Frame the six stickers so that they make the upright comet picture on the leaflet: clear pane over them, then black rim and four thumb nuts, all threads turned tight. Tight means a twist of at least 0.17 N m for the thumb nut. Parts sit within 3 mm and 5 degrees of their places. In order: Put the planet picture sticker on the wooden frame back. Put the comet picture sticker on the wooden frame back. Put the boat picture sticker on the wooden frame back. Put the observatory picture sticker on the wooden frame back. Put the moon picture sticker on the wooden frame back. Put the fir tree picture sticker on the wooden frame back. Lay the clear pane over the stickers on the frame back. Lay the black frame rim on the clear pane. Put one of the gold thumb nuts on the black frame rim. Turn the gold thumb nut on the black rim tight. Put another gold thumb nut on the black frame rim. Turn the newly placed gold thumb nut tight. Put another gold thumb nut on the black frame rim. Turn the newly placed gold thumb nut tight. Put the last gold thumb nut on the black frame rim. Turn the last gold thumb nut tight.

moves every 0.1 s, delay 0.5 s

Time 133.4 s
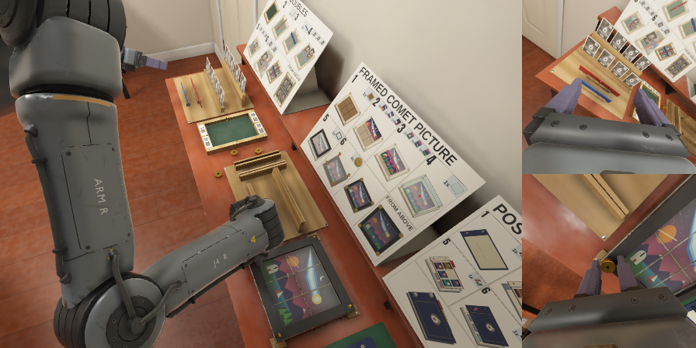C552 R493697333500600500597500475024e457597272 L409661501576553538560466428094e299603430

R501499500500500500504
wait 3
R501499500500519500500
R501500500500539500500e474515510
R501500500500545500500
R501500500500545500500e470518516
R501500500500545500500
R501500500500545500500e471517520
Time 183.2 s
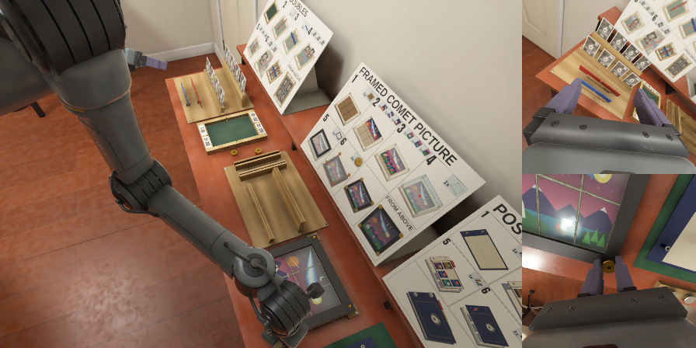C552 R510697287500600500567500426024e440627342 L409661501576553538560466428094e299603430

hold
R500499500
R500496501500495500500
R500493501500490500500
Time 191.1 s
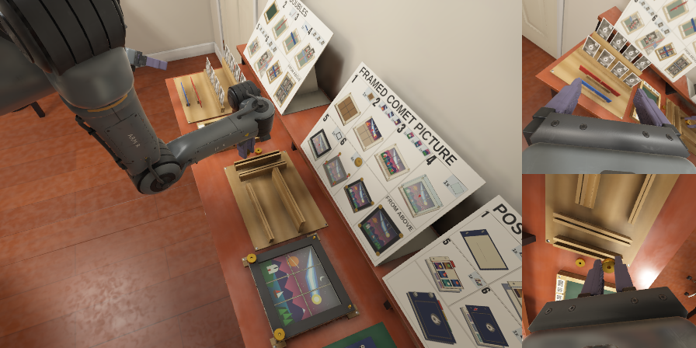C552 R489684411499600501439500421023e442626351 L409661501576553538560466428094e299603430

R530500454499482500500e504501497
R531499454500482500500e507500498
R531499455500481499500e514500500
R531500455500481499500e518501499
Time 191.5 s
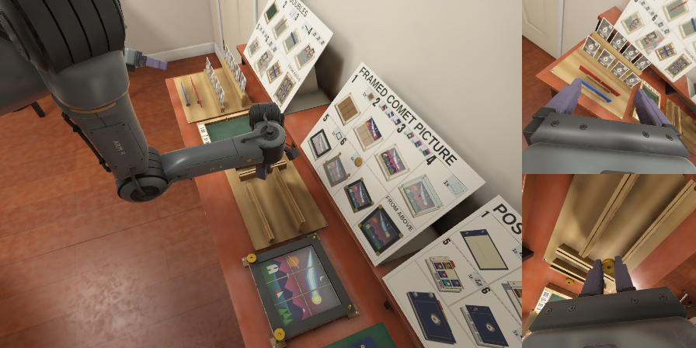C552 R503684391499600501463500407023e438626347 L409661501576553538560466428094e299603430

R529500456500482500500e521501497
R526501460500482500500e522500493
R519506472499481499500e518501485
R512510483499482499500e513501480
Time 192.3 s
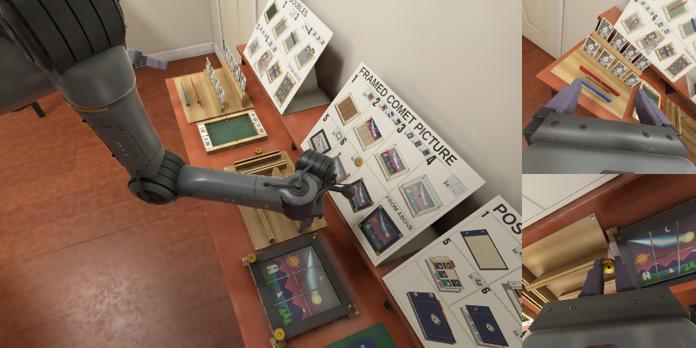C552 R529684351499600501518501402023e449626345 L409661501576553538560466428094e299603430

R500503501501496500500
hold
hold
R500500500
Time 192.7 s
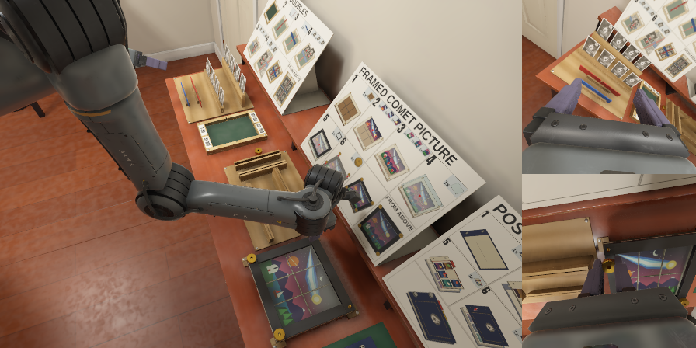C552 R532690347500600499545499411023e454627333 L409661501576553538560466428094e299603430

hold
R503501501
R507503503
R508503503
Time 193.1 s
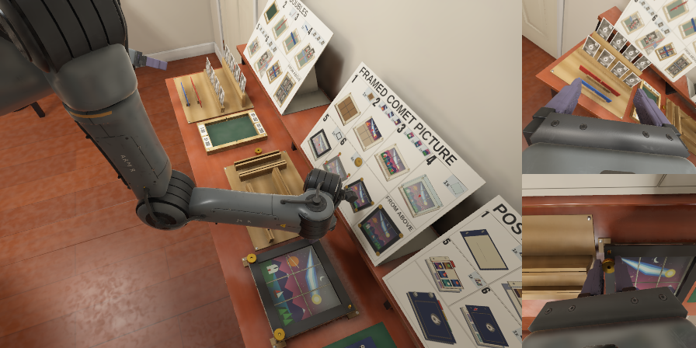C552 R532692347500600500550500414023e455627332 L409661501576553538560466428094e299603430

R506503502
R504503502
R502503501
R501502500
R500502500
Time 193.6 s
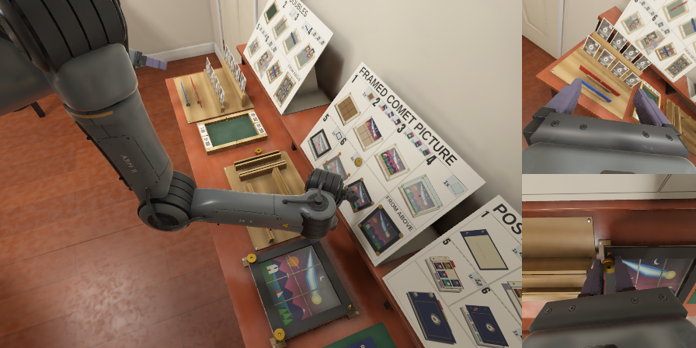C552 R534693348500600500550500414023e457626330 L409661501576553538560466428094e299603430

R500502500
R500503500
R500503500
R500502500
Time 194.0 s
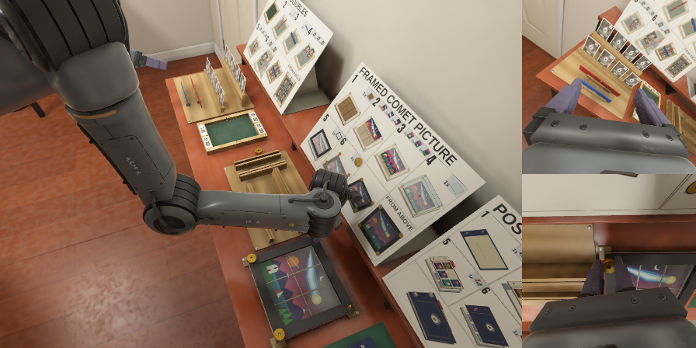C552 R536694348500600500550500414023e459626328 L409661501576553538560466428094e299603430

hold
hold
hold
R500500500
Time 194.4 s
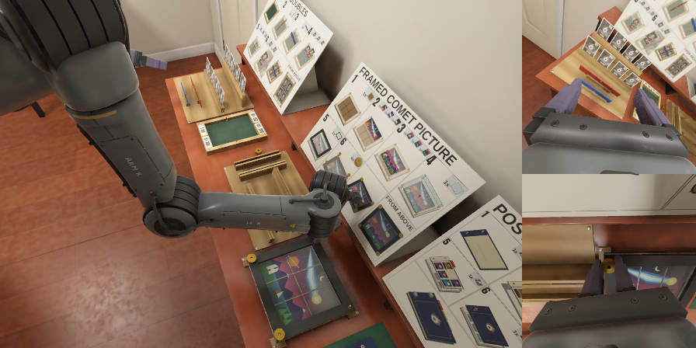C552 R536695348500600500550500413023e459625327 L409661501576553538560466428094e299603430

R500501500
R500503500
R500503500500510500500
R500502501500530500500
R500501501500545500500
R500501501500550500500
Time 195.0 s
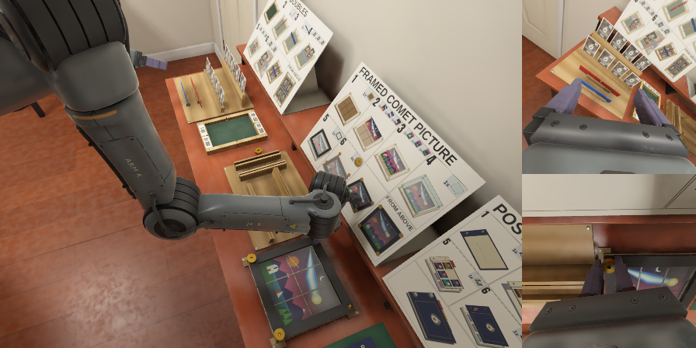C552 R536696348500600500550500414023e459625326 L409661501576553538560466428094e299603430

R500501501500551500500
R500501501500551500500
R500501501500551500500
R500501501500551500500
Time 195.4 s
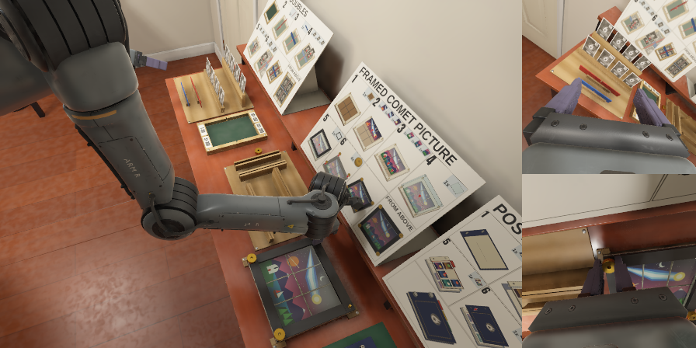C552 R536696348500600500522500402023e456626328 L409661501576553538560466428094e299603430

R500501501500551500500
R500501501501551500500
R500501501501551500500
R500501501500551500500
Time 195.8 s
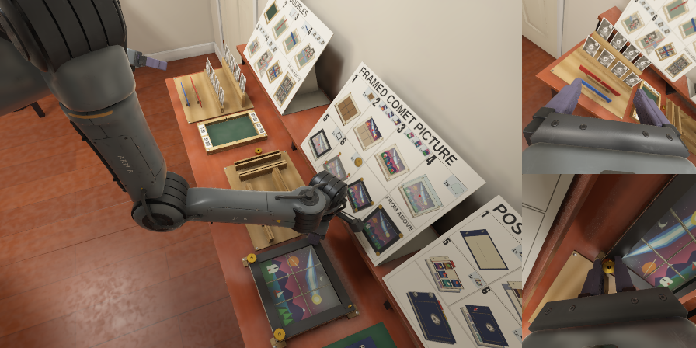C552 R536696348500600500456500410023e452627331 L409662501576553538560466428094e299603430

R500501501500551500500
R500501501500551500500
R500501501500551500500
R500501501500551500500
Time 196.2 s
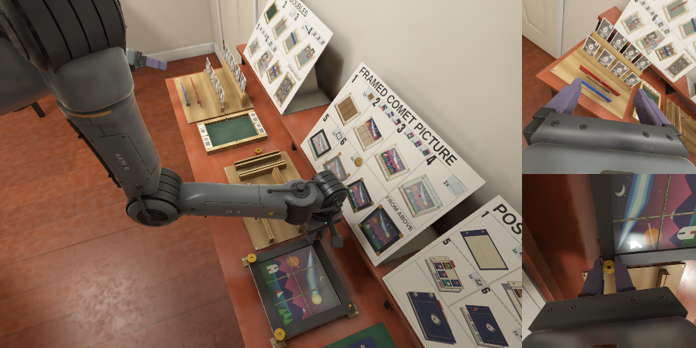C552 R536696348500600500403500476023e448627335 L409661501576553538560466428094e299603430

R501501501500551500500e504499511
R501501501500551500500
R501501501500551499500
R501501501500551499500
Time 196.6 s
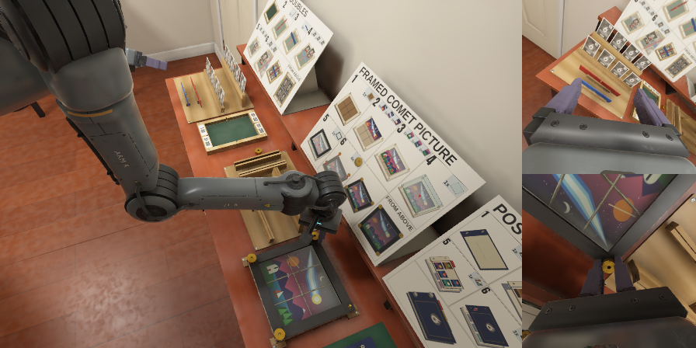C552 R536697348500600500414500551023e447627337 L409661501576553538560466428094e299603430

R501501501500551500500
R501501501500551500500
R501501501500551499500
R501501501500551499500e513496523
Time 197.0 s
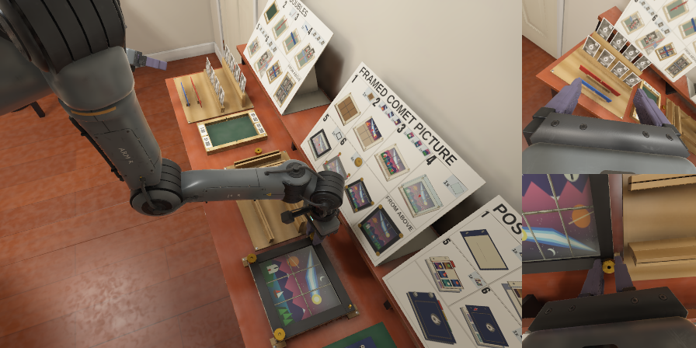C552 R536697348500600500466500594023e449627340 L409661501576553538560466428094e299603430

R501501501501551500500
R501501501501551500500
R500501501500542500510
R500501501500522499508
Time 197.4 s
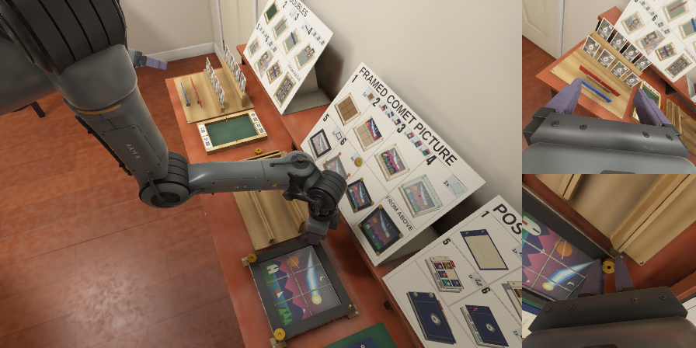C552 R536697348500600500550500587023e453626346 L409661501576553538560466428094e299603430

hold
R500501501500501500500
hold
hold
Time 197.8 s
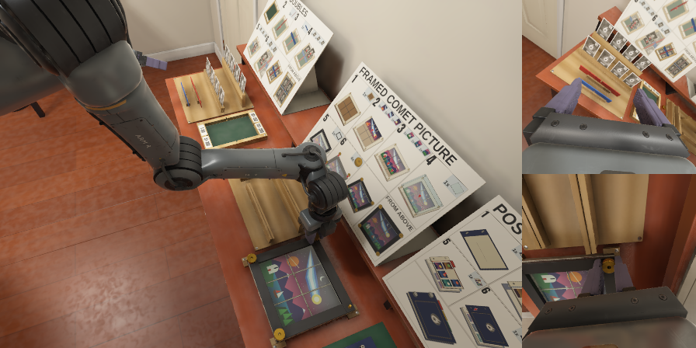C552 R536697348500600500596500528023e459624356 L409661501576553538560466428094e299603430

R500500500
hold
hold
R500499500500492500500
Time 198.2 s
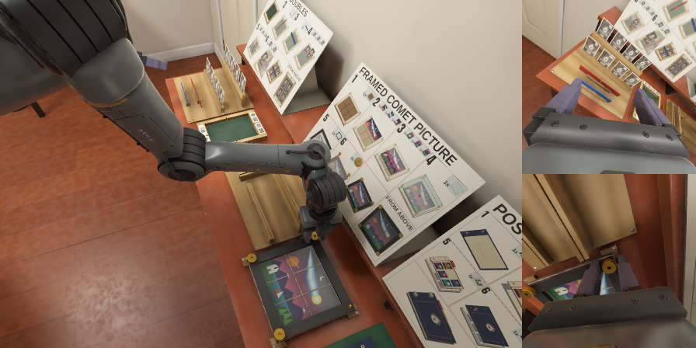C552 R536697348500600500599500516031e459623358 L409661501576553538560466428094e299603430

R500499500500482500500
R500500499500467500500
R500500499500453500500
R500500499500447500500
R500500500501446500500
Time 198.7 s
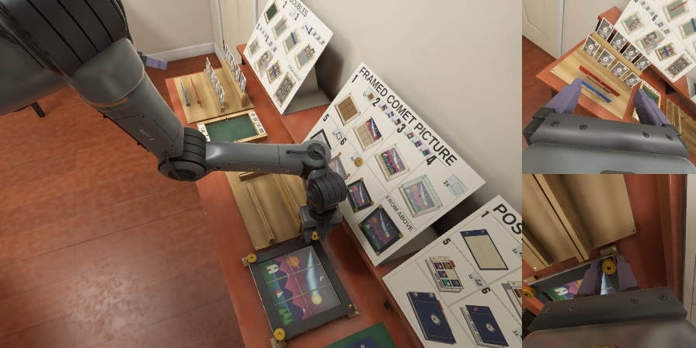C552 R536697348500600500598500522031e459623357 L409661501576553538560466428094e299603430

R500500500501447500500
R500500500500447500500
R500500500500447500500
R500500500501447500500
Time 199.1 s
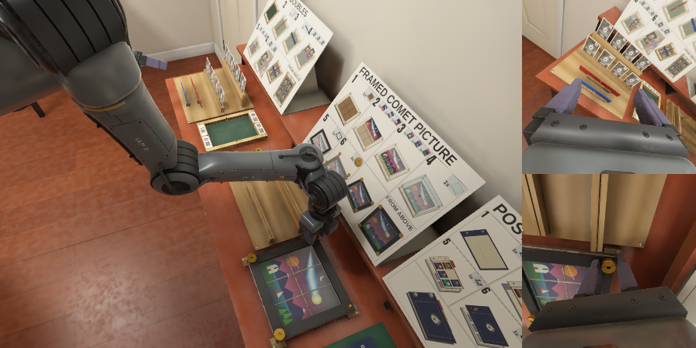C552 R536697348500600499565501576031e454626348 L409661501576553538560466428094e299603430

R500500500501447500500
R500500500501447500500
R500499500500447499500
R500500500500447499500
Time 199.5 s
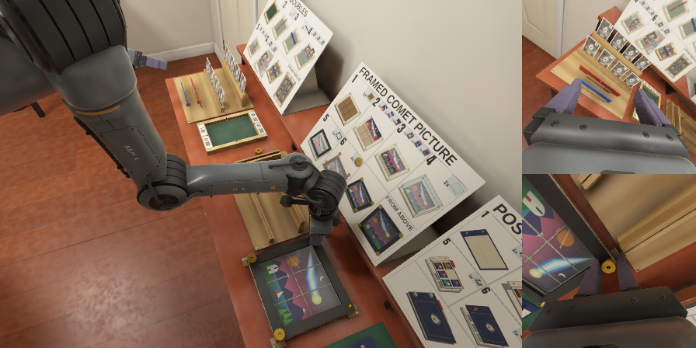C552 R536697348500600499497501600031e450627342 L409661501576553538560466428094e299603430

R500500500500446500500
R500500500500446500500
R500500500501447500500
R500500500501447501500
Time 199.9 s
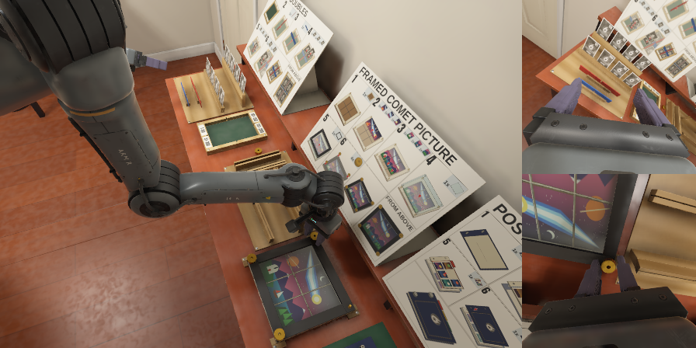C552 R536697348500600500425500566031e448627339 L409661501576553538560466428094e299603430

R500500500500446500500
R500500500500447500500
R500500500500447500500e507499495
R501500501501446500500
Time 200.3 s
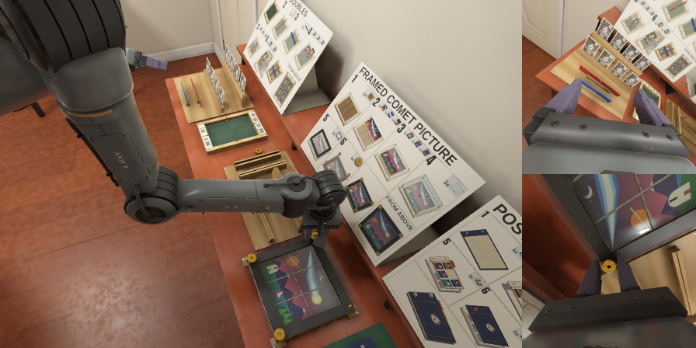C552 R536697348500600500402500478031e447627335 L409661501576553538560466428094e299603430

R500500501500446500500
R500500500500451500486
R500500499500469501500
hold
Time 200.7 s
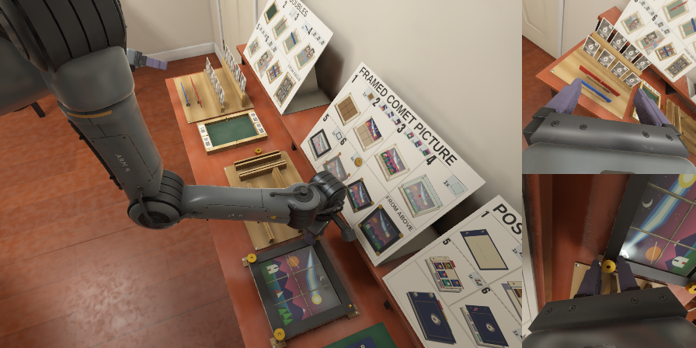C552 R536696348500600500450500413031e451627332 L409661501576553538560466428094e299603430

R500500501501499500500
hold
R499501501500500500500
R499501501500500500493
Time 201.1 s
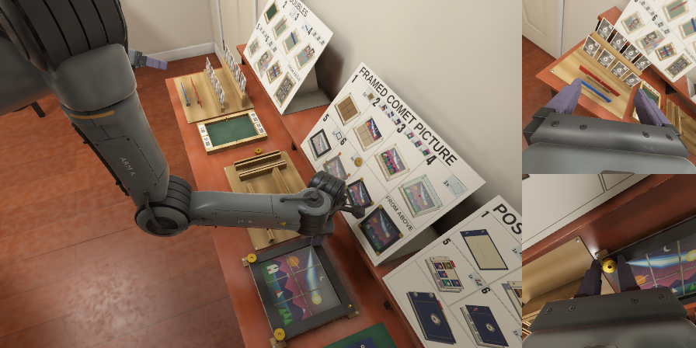C552 R536697348500600499517499401031e456626328 L409661501576553538560466428094e299603430

R499501501500500500504
hold
hold
R499501501500522500500
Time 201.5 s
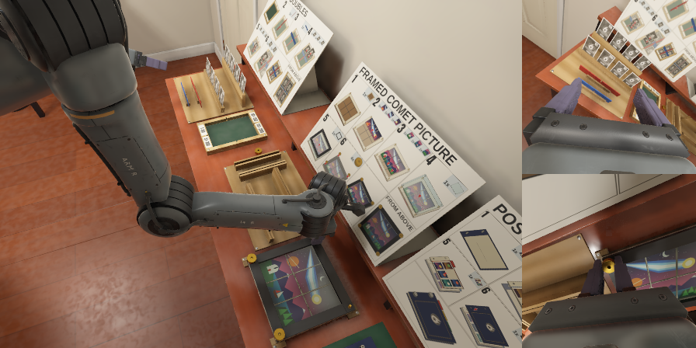C552 R536696348500600500518500402023e456626328 L409661501576553538560466428094e299603430

R499501501500544500500
R499501501500551500500
R500501501500552500500
R500501501501552500500
R500501501501551500500
R500501501500552500500
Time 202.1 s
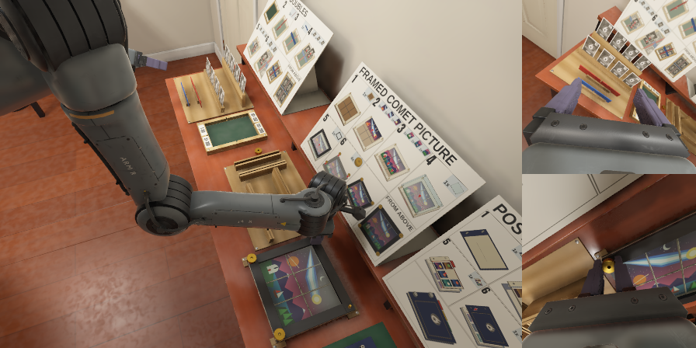C552 R536696348500600500486500401023e453626330 L409661501576553538560466428094e299603430

R500501501500552500500
R500501501500552500500
R500501501500552500500
R500501501500552500500
